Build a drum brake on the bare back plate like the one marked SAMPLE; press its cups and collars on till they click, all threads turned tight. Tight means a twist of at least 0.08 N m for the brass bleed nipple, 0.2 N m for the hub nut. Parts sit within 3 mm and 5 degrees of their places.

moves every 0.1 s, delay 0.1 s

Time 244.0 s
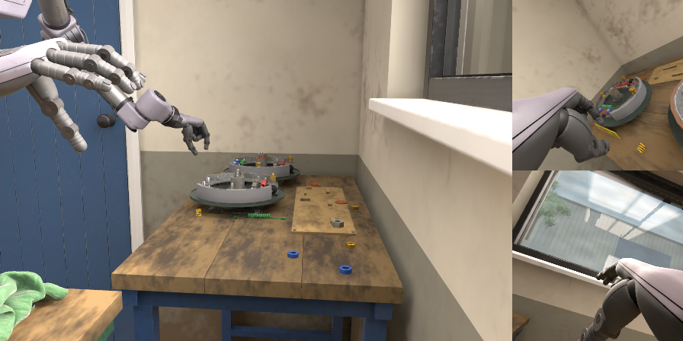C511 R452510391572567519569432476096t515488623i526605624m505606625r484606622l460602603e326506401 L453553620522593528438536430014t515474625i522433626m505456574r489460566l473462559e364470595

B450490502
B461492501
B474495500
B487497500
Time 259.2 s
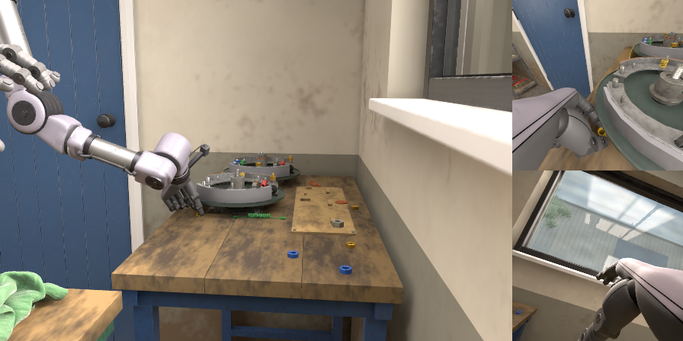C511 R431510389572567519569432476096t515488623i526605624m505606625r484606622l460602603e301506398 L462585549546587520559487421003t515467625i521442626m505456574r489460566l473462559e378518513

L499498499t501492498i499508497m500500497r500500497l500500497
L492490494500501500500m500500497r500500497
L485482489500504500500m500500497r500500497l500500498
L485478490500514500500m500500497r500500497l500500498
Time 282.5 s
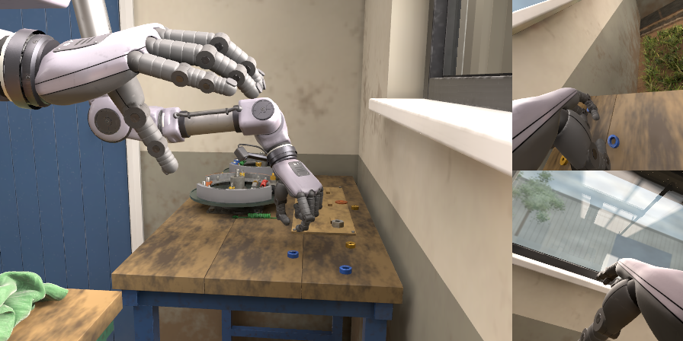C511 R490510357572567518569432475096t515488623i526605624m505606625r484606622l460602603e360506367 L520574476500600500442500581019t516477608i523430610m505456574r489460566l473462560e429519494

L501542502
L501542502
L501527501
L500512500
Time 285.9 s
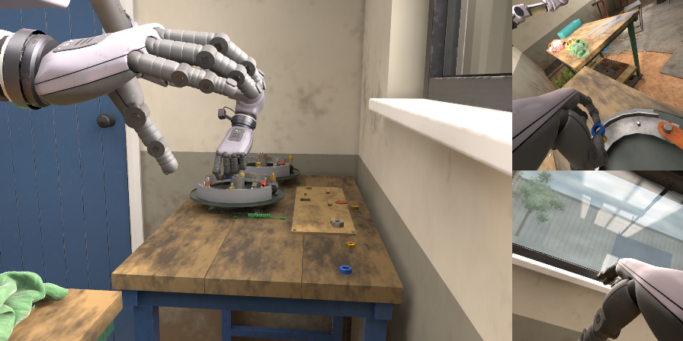C511 R490510357572567519569432475096t515488623i526605624m505606625r484606622l460602603e360506367 L480563555499599514546488588009t515471608i522439609m505455563r488458556l472460552e422482556

L468500562492520501500
L472506555492517501500
L477513546493514501500
L484515529495510500500
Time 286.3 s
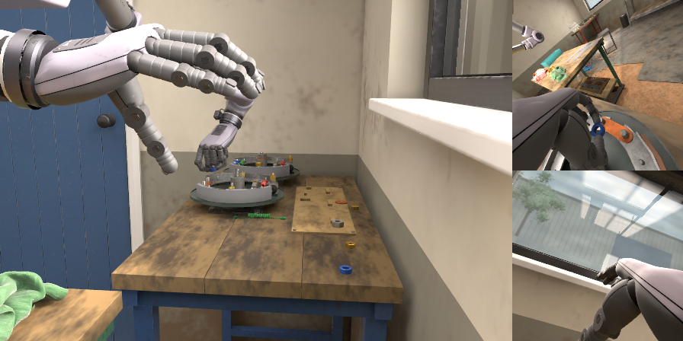C511 R490510357572567518569432475096t515488623i526605624m505606625r484606622l460602603e360506367 L468565578500600502566498575009t515471608i522439609m505455563r488458556l472460552e426480557

L492509513
L498503503501502500500
L501501499
hold
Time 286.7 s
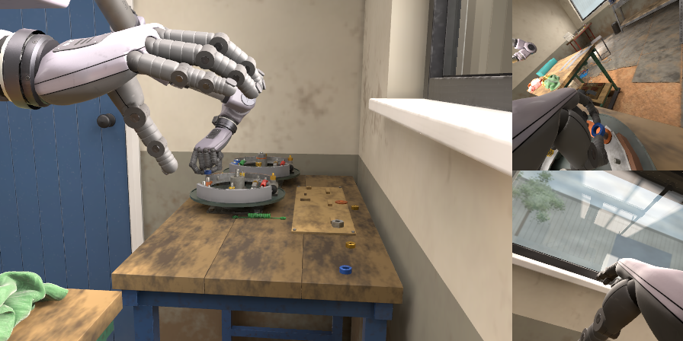C511 R490510357572567518569432475096t515488623i526605624m505606625r484606622l460602603e360506367 L466567581501600500570499572009t515471608i522439609m505455563r488458556l472460552e427483556

L501502500500500501500
L502504500499500502500
L502505499498500502500
L501506499
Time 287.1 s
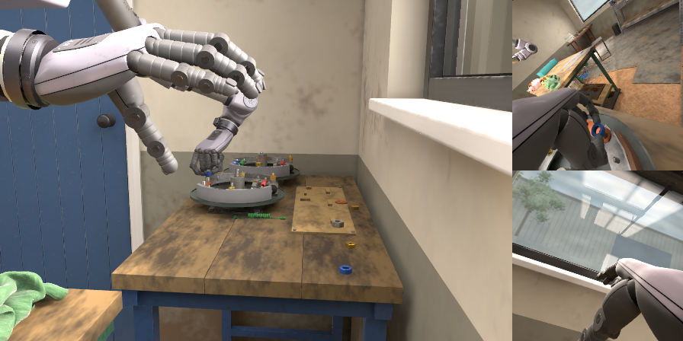C511 R490510357572567518569432475096t515488623i526605624m505606625r484606622l460602603e360506367 L467568581499600499570501572009t515471608i522439609m505455563r488458556l472460552e429484554

L500506500
L500506500
L501506500
L500506500
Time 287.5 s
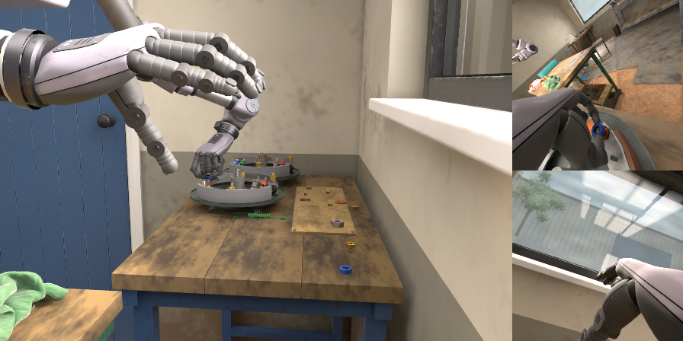C511 R490510357572567518569432475096t515488623i526605624m505606625r484606622l460602603e360506367 L467571581499600499570502572009t515471608i522439609m505455563r488458556l472460552e433487551

L500504500
hold
hold
hold
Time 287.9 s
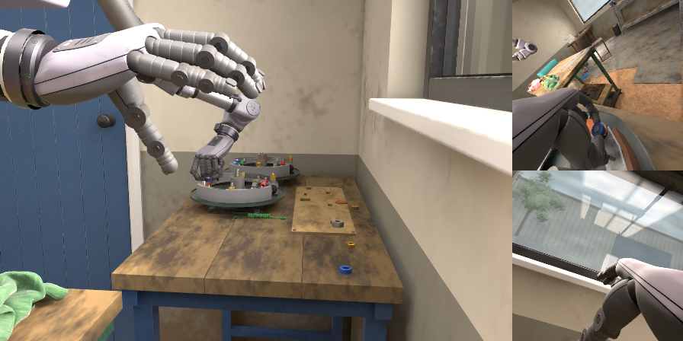C511 R490510357572567518569432475096t515488623i526605624m505606625r484606622l460602603e360506367 L467572581499600499570502572009t515471608i522439609m505455563r488458556l472460552e434488550

Lt501497500i500504499
Lt500499500i500501500
L501500500t500501500i500499500
hold
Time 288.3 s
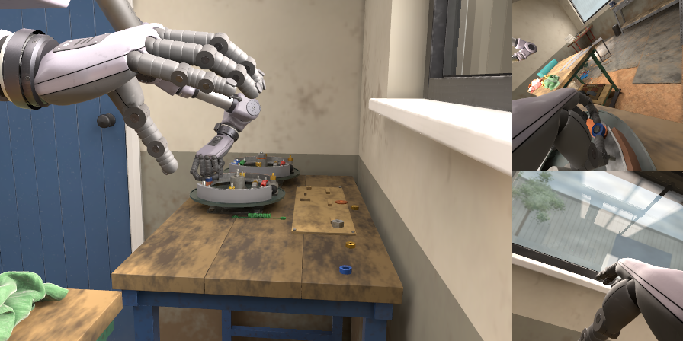C511 R490510357572567518569432475096t515488623i526605624m505606625r484606622l460602603e360506367 L467572581499600499570502572010t515472608i522438610m505455563r488458556l472460552e434488550

Lt500501499i500499499
Lt500502500
Lt500502500i500499500
L500500500t500501500i500499500
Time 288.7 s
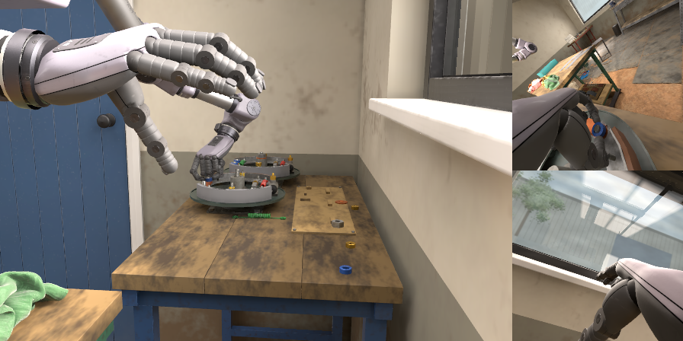C511 R490510357572567518569432475096t515488623i526605624m505606625r484606622l460602603e360506367 L467572581499600499570502572013t515474608i522437609m505455563r488458556l472460552e434488550

L500497501501500500500t500499500
L499491501501500499500m500500501
L499490501501500498500i500499500m500501505r500501504l500501503
L499494500501500499500m500501507r500501505l500501504
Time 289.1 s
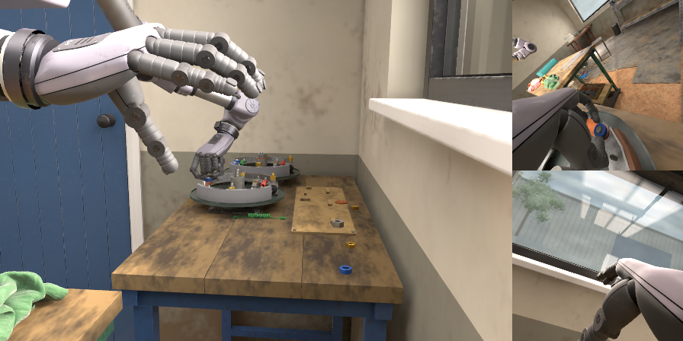C511 R490510357572567518569432475096t515488623i526605624m505606625r484606622l460602603e360506367 L467570581499600500570500572013t515473608i522436609m505455563r488458557l472461552e432487552

L500499499m500501507r500502506l500501505
Lm500500506r500501505l500501504
Lr500501504l500501503
hold
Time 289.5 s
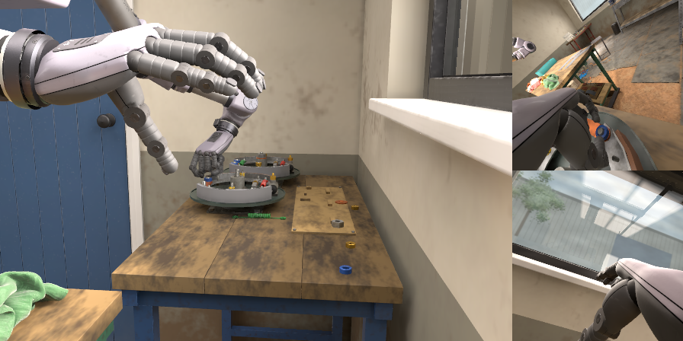C511 R490510357572567518569432475096t515488623i526605624m505606625r484606622l460602603e360506367 L467569581500600501570500572012t515473608i523435609m505457572r489460564l473462558e430485554

Lt500498500i500501500m500500501r500500502l500500502
Lt500495500i499504500m500500501r500500501l500500501
hold
Li500504500
Lt500498500
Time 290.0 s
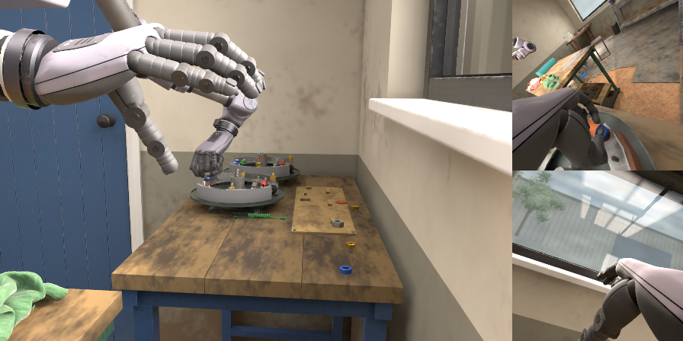C511 R490510357572567518569432475096t515488623i526605624m505606625r484606622l460602603e360506367 L467569581500600500570500572007t515469608i522438609m505456574r489460566l473462559e430485554

Lt501496498i500506497m500500499r500500499l500500499
Lt500502500i500500501m500500501r500499500l500500501
L500501500t500501500i500501500m500500501r500499500l500500501
L500502500t499501501i500498501r500500501
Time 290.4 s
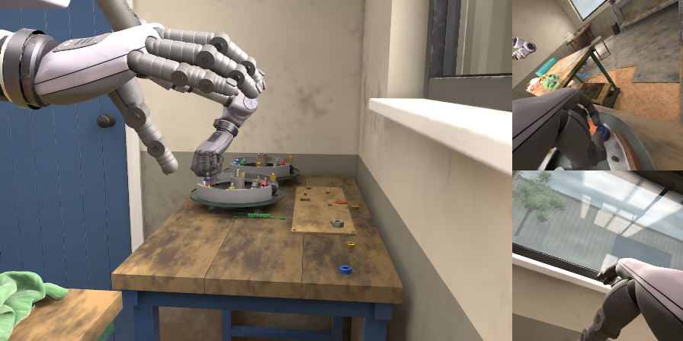C511 R490510357572567518569432475096t515488623i526605624m505606625r484606622l460602603e360506367 L467570581500600500570500572004t516468607i522442609m505456575r489459566l473462560e430485553

L500503500t500499501r500501500
Ll500500499
L500501500
L500501500
hold
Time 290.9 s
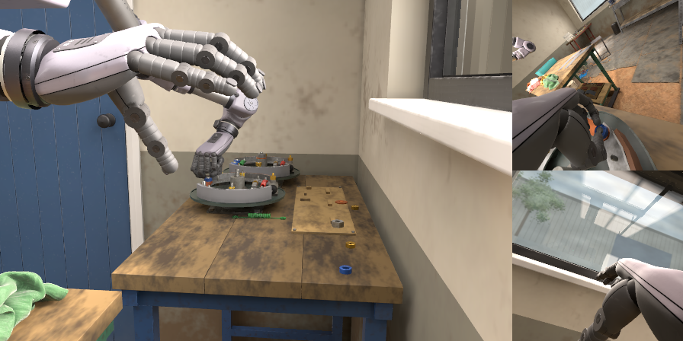C511 R490510357572567518569432475096t515488623i526605624m505606625r484606622l460602603e360506367 L467570581500600501570500572003t516466608i522441609m505456575r489460566l473462559e430486553

hold
L499503498i500499501
L499505496
L498509494t500501501
L498513492
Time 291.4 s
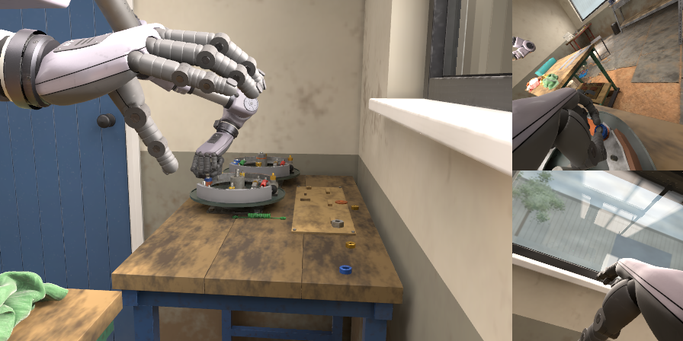C511 R490510357572567518569432475096t515488623i526605624m505606625r484606622l460602603e360506367 L467570581500600501570499571003t516467608i522441609m505456575r489460566l473462559e430486553

L497516490t500500502
L497517490t500497501i500502501m500500499
L497517490t501491498i500507498m500500497r500500498l500500498
L497516490t502484495i499514494r500500497
